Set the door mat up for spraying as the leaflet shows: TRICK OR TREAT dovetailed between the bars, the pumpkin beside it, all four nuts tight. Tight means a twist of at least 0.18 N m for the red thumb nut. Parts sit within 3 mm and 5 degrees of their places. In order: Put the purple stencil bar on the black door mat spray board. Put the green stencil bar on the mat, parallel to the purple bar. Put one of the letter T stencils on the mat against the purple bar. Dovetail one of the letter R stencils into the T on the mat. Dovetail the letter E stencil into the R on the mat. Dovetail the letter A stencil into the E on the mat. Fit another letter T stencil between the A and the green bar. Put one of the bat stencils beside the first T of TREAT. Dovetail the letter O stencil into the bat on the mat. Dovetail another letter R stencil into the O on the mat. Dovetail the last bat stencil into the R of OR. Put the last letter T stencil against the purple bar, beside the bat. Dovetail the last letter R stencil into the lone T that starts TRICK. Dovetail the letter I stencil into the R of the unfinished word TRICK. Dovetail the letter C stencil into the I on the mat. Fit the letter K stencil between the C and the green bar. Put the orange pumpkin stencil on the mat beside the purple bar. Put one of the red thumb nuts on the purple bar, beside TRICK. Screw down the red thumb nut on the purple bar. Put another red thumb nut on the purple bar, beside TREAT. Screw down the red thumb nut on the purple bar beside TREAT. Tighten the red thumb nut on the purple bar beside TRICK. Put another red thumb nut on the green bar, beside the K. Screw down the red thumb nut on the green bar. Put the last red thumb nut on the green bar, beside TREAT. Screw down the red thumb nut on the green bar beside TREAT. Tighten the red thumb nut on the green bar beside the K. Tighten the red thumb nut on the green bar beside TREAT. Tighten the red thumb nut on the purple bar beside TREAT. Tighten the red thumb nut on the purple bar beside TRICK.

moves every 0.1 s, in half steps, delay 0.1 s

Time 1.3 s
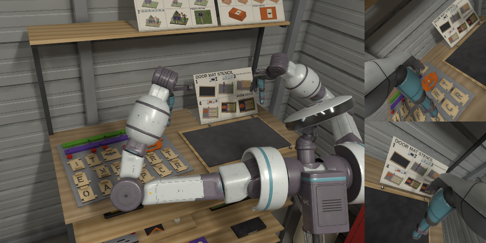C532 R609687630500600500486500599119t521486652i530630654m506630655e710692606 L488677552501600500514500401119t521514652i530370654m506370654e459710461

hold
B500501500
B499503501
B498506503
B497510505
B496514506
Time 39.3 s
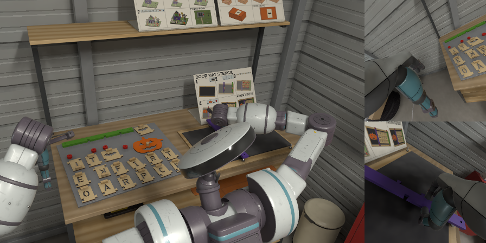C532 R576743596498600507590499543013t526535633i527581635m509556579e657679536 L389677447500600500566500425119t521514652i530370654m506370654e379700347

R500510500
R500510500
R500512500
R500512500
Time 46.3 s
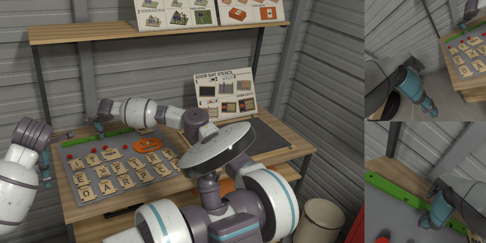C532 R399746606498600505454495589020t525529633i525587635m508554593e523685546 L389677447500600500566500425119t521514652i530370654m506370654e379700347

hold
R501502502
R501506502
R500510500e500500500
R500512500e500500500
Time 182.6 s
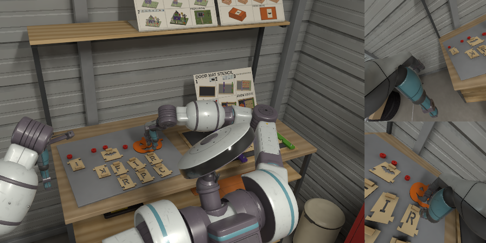C532 R472735572501600500452500588022t522537653i530579654m506580654e599685561 L389677447500600500566500425119t521514652i530370654m506370654e379700347

hold
R502504499
hold
hold
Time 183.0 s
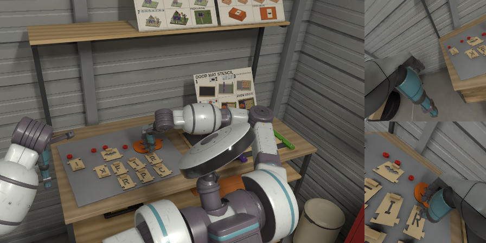C532 R470738571500600500452500588022t522537653i530579654m506580654e597687562 L389677447500600500566500425119t521514652i530370654m506370654e379700347

R500508500
R501518502498500501500
R503526501
R502528499
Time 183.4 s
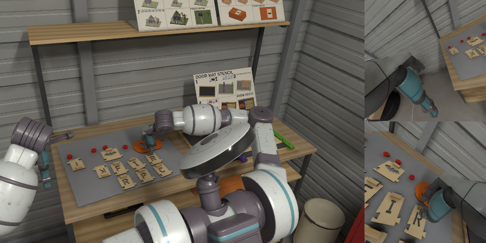C532 R470740571500600500452500588022t522537653i530579654m506580654e597688562 L389677447500600500566500425119t521514652i530370654m506370654e379700347

R499526498
R499520498
R500512500
Rm499500501
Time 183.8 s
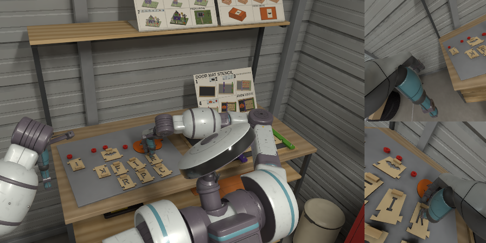C532 R470746571500600500452500588022t521537653i530579654m506580654e597691562 L389677447500600500566500425119t521514652i530370654m506370654e379700347

Rt500500501i499499501
Rt500503500i499496500m500496500
Rt500503501i500495500m500495500
Rt500504500i500494500m500495500
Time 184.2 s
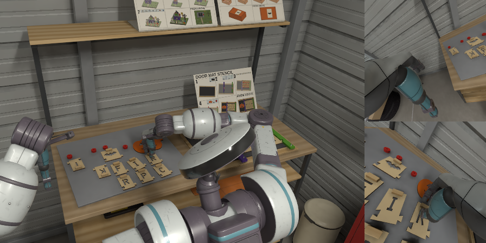C532 R470746571500600500452500588021t522537653i530578655m506579655e598692562 L389677447500600500566500425119t521514652i530370654m506370654e379700347

Rt500505500i500495500m500495500
Rt500506500i500499500m500495500
Rt500506500m500499500
Rt500507499
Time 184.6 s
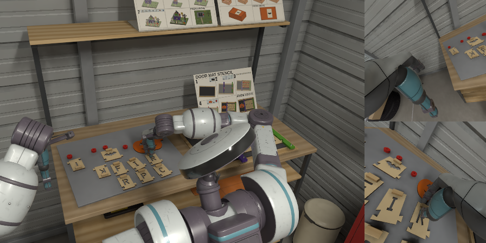C532 R470745571500600499452500588014t522539654i530574655m506574655e598691562 L389677447500600500566500425119t521514652i530370654m506370654e379700347

Rt500508499
Rt500508499
hold
Rt501509497i500493498m500495498
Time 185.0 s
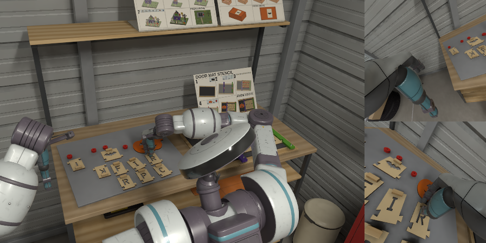C532 R470745571500600499452500588010t521544654i530574655m506574655e598691562 L389677447500600500566500425119t521514652i530370654m506370654e379700347

Rt502518493i500486495m501492496
Rt503526489i499481493m501489495
R500504500i499483493m501491496
R500490500e497488499
R501470502m500491496e499476498
R508442505e510466496
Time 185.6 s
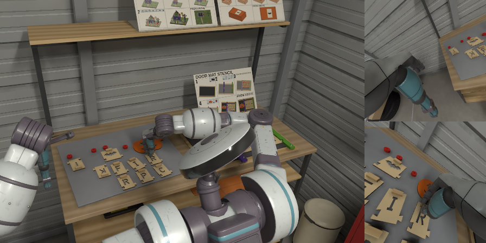C532 R470744571500600500452500588006t521546653i530572654m506573654e598689562 L389677447500600500566500425119t521514652i530370654m506370654e379700347

R522428510
R549442522
R576468536
R593488544499502498500e589500481
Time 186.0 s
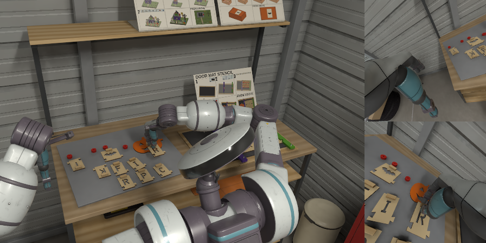C532 R475732573500600500452500588006t521546653i530572654m506573654e603685561 L389677447500600500566500425119t521514652i530370654m506370654e379700347

R599496547e595500475
R601498546500502500500e601504469
R601500546500502500500e594508466
R599500547e590512464
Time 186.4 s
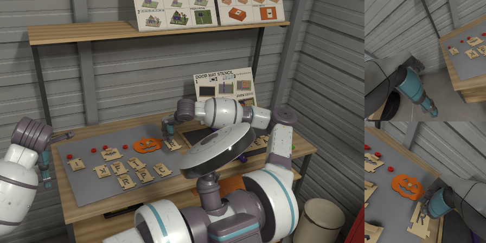C532 R496731583500600500453500588006t521546653i530572654m506573654e624685555 L389677447500600500566500425119t521514652i530370654m506370654e379700347

R599500547499502498500e586512461
R601502546e584512458
R601500546500502500500e576508456
R599500547500502500500e575512454
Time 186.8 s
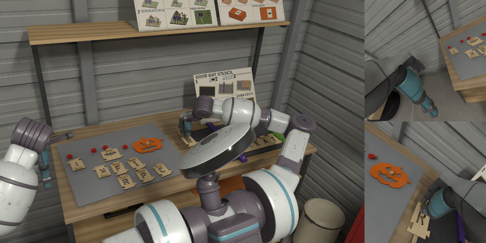C532 R518731593500600500454500589006t521546653i530572654m506573654e643688547 L389677447500600500566500425119t521514652i530370654m506370654e379700347

R599498547500502500500e566510455
R601502546e565512453
R599498547500502500500e561510454
R599500547e552508454
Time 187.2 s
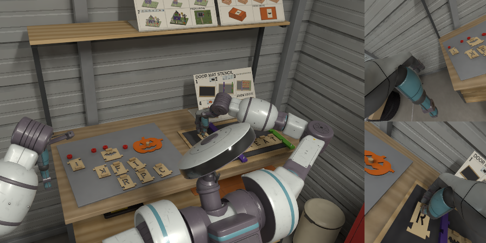C532 R540731603500600500455500589006t521546653i530572654m506573654e658690537 L389677447500600500566500425119t521514652i530370654m506370654e379700347

R598498546500502500500e548506456
R600500544e542502461
R601506546499502498500
R599498547502502499500
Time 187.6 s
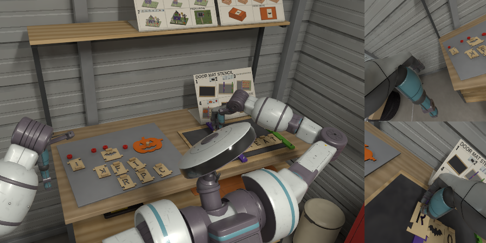C532 R562731613500600499456501590006t521546653i530572654m506573654e669692527 L389677447500600500566500425119t521514652i530370654m506370654e379700347

R599500547502502499500
R601500546
R599498547500502500500
R599500547
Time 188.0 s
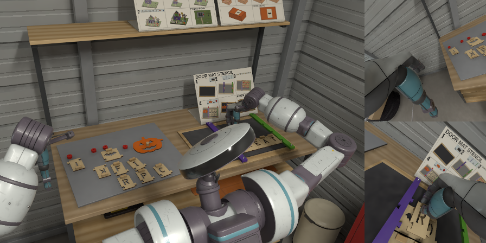C532 R584731623500600500457500590006t521546653i530572654m506573654e675694520 L389677447500600500566500425119t521514652i530370654m506370654e379700347

R595506545500502500500e516500481
R582522539e514498484
R564538529502502499500
R535546516
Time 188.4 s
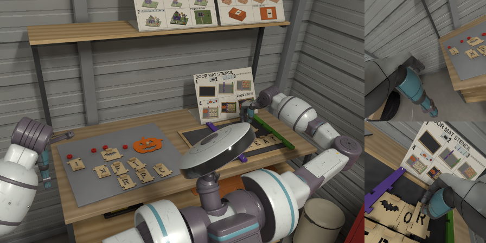C532 R604733632500600499458500591006t521546653i530572654m506573654e678694516 L389677447500600500566500425119t521514652i530370654m506370654e379700347

R513540506
R501522502
hold
hold
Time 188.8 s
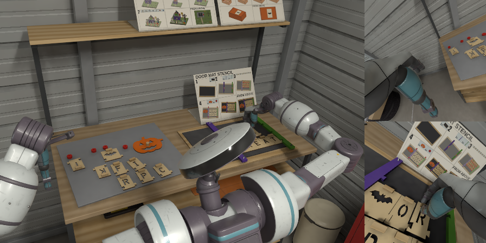C532 R609741635500600500459500591006t521546653i530572654m506573654e679695515 L389677447500600500566500425119t521514652i530370654m506370654e379700347

hold
hold
R501500497
R501502495498500501500
R501506495
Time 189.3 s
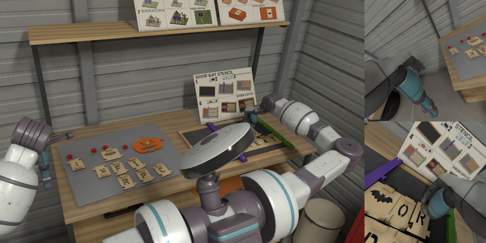C532 R609741634500600500459500591006t521546653i530572654m506573654e680695515 L389677447500600500566500425119t521514652i530370654m506370654e379700347

R501510497
R500512500
R498508501
R498506501
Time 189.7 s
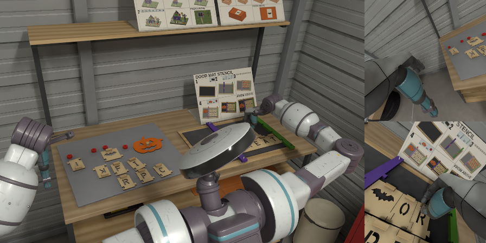C532 R609743634500600499459500591006t521546653i530572654m506573654e680696514 L389677447500600500566500425119t521514652i530370654m506370654e379700347

R500504500
R500504500
hold
hold
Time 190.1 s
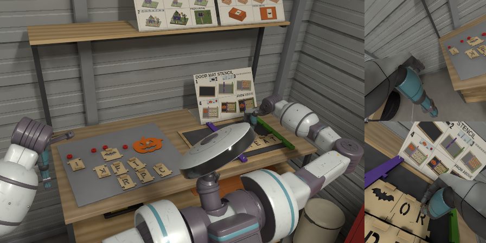C532 R609743634500600499459501591006t521546653i530572654m505573654e680696514 L389677447500600500566500425119t521514652i530370654m506370654e379700347

Rt501515495i500490497m500495498
Rt500503500i500498500m500499500
Rt500499500i500501500m500501500
hold
Rt500500499i500501499m500501499
Rt500499500m500501500
Rt500496500i500504500m500504500
Rt500493500i500506500m500505500
Rt500492500i500504500m500503500
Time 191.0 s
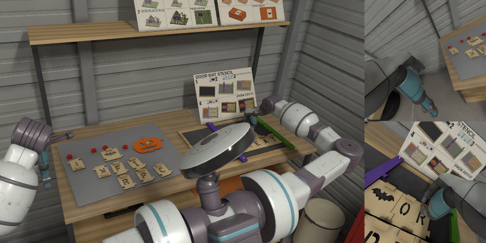C532 R609743634500600499459501591013t521543653i530576654m505577654e680696514 L389677447500600500566500425119t521514652i530370654m506370654e379700347

Rt501492500i500501500
Ri500499500m500499500
R500500500
R500498500
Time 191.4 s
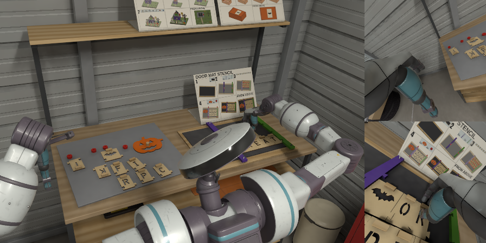C532 R609743634500600499459501591023t522536653i530579654m505579654e680696514 L389677447500600500566500425119t521514652i530370654m506370654e379700347

R500496500
R500488500t500501500m500501500
R499476498t500505499i500498499m500500499
R488464496t499502500i500501500m500501500
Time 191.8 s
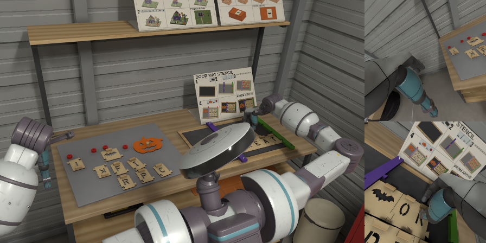C532 R609742634500600499459500591023t522535653i530578654m505579654e680696514 L389677447500600500566500425119t521514652i530370654m506370654e379700347

R460458489500498500500t500501500i500499500
R434462480t500503500i500498500m500499500
R411478473t501506498i500496499m501498499
R397494469t500499501i500502501m500501501e477492531
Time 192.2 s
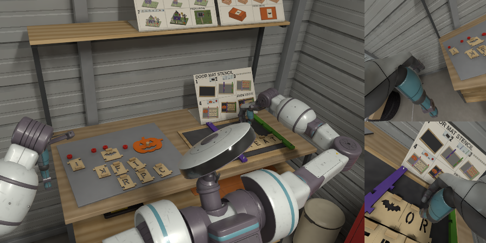C532 R599734631500600500458500591019t522538652i530577654m505578654e678695516 L389677447500600500566500425119t521514652i530370654m506370654e379700347

R394502469m500502501e471490534
R394500469i500504501e468492536
R395502466500498500500e466496537
R393500467e461494540
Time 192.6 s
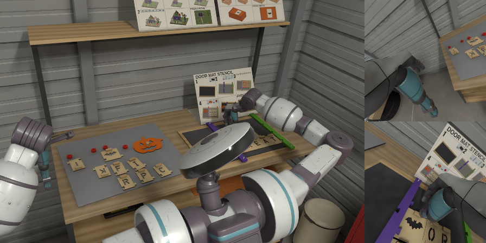C532 R575733624500600500458500591023t521536653i530579655m506580655e672693523 L389677447500600500566500425119t521514652i530370654m506370654e379700347

R393500467e456492543
R393500467e449494547
R396502468e445494545
R396500468500498500500e445494545
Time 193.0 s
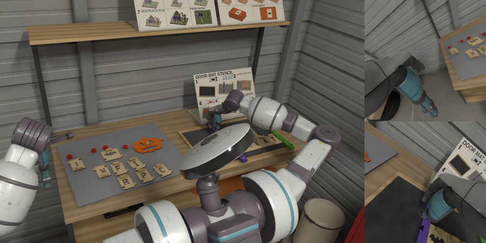C532 R552734617500600500457501591023t521536654i530580655m506580655e663692533 L389678447500600500566500425119t521514652i530370654m506370654e379700347

R394498469e439492546
R395504466e435496547
R391496468e431488544
R393502467e422492545
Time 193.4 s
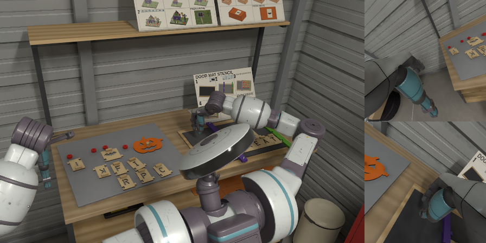C532 R529733610500600500457500590023t521536654i530580655m506580655e649690543 L389677447500600500566500425119t521514652i530370654m506370654e379700347

R396500468500498500500e418490543
R396500468e421494539
R394500469e417494537
R393500467e409492535
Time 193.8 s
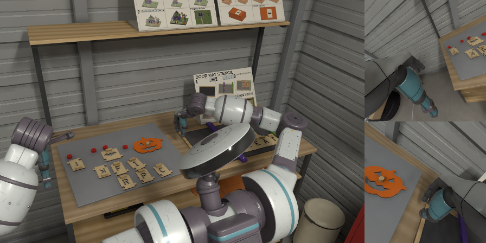C532 R506734603500600499456501590023t521536654i530580655m506580655e632688552 L389677447500600500566500425119t521514652i530370654m506370654e379700347

R393500467e408488530
R393500467e406494527
R395498466501498502500e406496522
R396500468e401496518
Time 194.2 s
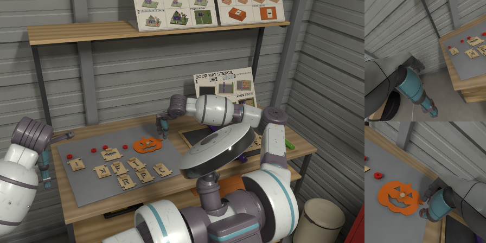C532 R483734596500600499456501590023t521536654i530580655m506580655e612686559 L389677447500600500566500425119t521514652i530370654m506370654e379700347

R394500469e401494514
R393500467e398490509
R395500466502498499500e397492504
R396498468e397496500
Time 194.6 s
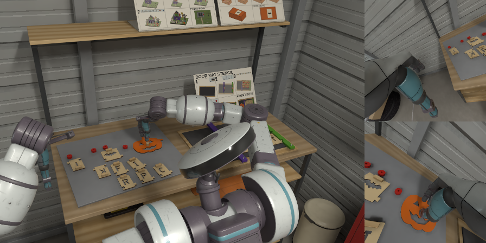C532 R460734589500600499455501589023t521536654i530580655m506580655e590685562 L389677447500600500566500425119t521514652i530370654m506370654e379700347

R394502469e394498495
R393500467e398498490
R395500466501498502500e397500485
R396502468e401498481
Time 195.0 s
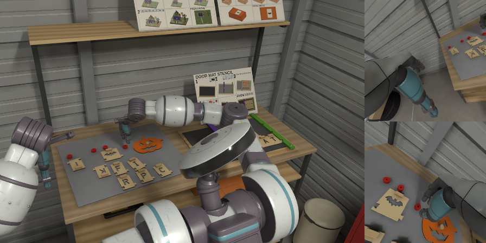C532 R437734582501600499455501589023t521536654i530580655m506580655e567684561 L389677447500600500566500425119t521514652i530370654m506370654e379700347

R402506471e407502477
R422514475e426506479
R454524486
R484528496
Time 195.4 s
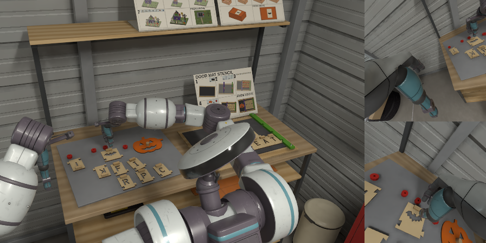C532 R417736576501600499454501589023t521536654i530580655m506580655e546684557 L389677447500600500566500425119t521514652i530370654m506370654e379700347

hold
R503504501
hold
hold
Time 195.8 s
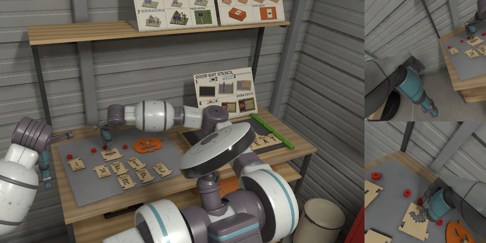C532 R417739576500600500454500589023t521536654i530580655m506580655e544686556 L389677447500600500566500425119t521514652i530370654m506370654e379700347

R501510495
R505518490
R505522490
R505520492
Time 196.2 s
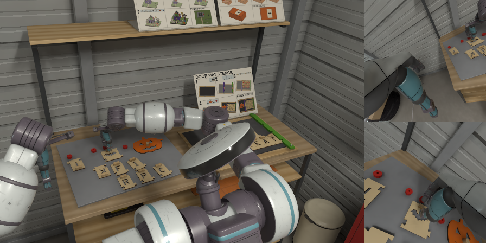C532 R417741574500600500454500589023t521536654i530580655m506580655e545688556 L389677447500600500566500425119t521514652i530370654m506370654e379700347

R504514491
R506506487
R507502484
R508502486e505494501
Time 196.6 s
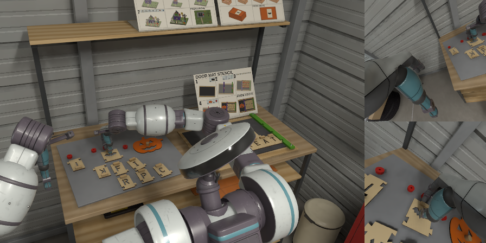C532 R418743572500600500454500589023t521536654i530580655m506580655e546689557 L389677447500600500566500425119t521514652i530370654m506370654e379700347

R507502489500500500500
hold
R498502504
R493506511
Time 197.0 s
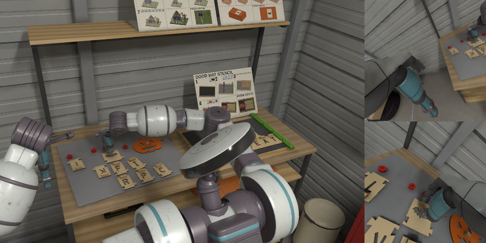C532 R419743570500600500454500589023t521536654i530580655m506580655e547688557 L389677447500600500566500425119t521514652i530370654m506370654e379700347

R494512509
R498516504
hold
hold
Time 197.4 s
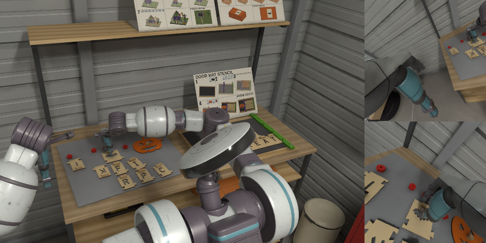C532 R418745572500600500454500589023t522536654i530580655m506580655e546690557 L389677447500600500566500425119t521514652i530370654m506370654e379700347

R498506501t500503500i500498500m500498500
Rt500506500i500495500m500495500
Ri500495500m500495500
Rt500507500i500495500m500495500
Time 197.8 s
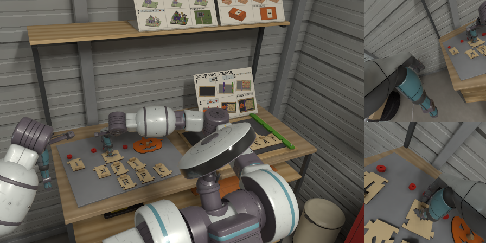C532 R418745572500600500454500589019t521538654i530577655m506577655e546690557 L389677447500600500566500425119t521514652i530370654m506370654e379700347

Rt500507499i500500499m500500499
Rt500508499
Rt500508499
R501506502
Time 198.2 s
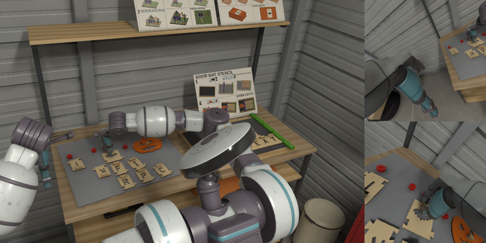C532 R418745572500600500454500589013t521543654i530577654m506577654e546690557 L389677447500600500566500425119t521514652i530370654m506370654e379700347

Rt500506499i500501500
Rt500506499
Rt501509497i500496499m500497499
Rt502517494i500489497m501494498
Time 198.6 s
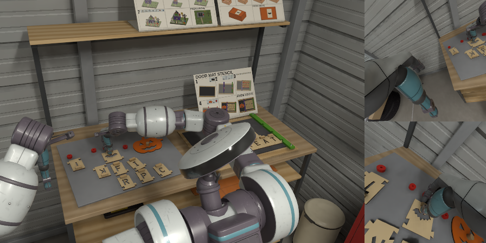C532 R418745572500600500454500589010t521548653i530578654m506578654e546690557 L389677447500600500566500425119t521514652i530370654m506370654e379700347

R501504502t503524490i499484495m501491497
R501490502
R501472502
R507444503e504466500
R520430506e520456502
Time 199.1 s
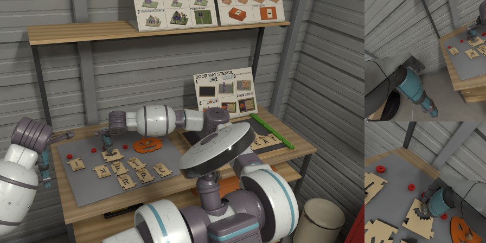C532 R419743572500600500454500589006t521550653i529576654m506576654e546689557 L389677447500600500566500425119t521514652i530370654m506370654e379700347

R547442516i500485495
R574464525
R591486534500502500500e590498520
R597494537e598498518
